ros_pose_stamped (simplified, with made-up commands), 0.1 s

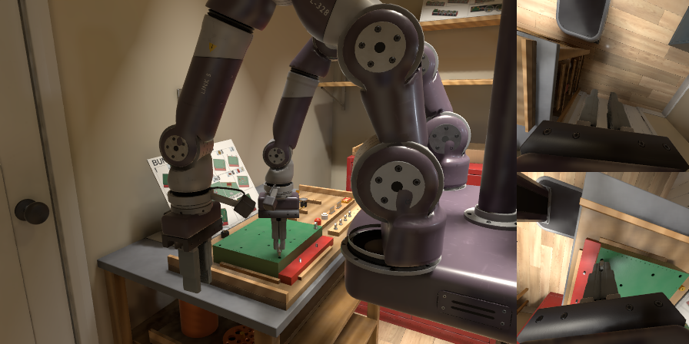R 371 -52 104, 0 0 -100, 89 46 0, 5. L 339 275 178, -1 0 -100, -11 99 0, 20. Base. Camera -47 684 494, 52 -82 -24, -84 -54 -3
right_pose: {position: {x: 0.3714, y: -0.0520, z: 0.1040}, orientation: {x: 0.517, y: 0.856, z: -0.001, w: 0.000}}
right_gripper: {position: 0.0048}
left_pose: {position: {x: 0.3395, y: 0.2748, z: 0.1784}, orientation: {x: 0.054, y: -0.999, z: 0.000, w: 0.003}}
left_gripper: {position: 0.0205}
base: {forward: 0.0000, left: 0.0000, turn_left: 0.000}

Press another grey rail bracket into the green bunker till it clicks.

right_pose: {position: {x: 0.3715, y: -0.0519, z: 0.0983}, orientation: {x: 0.532, y: 0.847, z: -0.001, w: 0.000}}
right_gripper: {position: 0.0000}
left_pose: {position: {x: 0.3395, y: 0.2747, z: 0.1784}, orientation: {x: 0.054, y: -0.999, z: -0.001, w: 0.003}}
base: {forward: 0.0000, left: 0.0001, turn_left: 0.000}
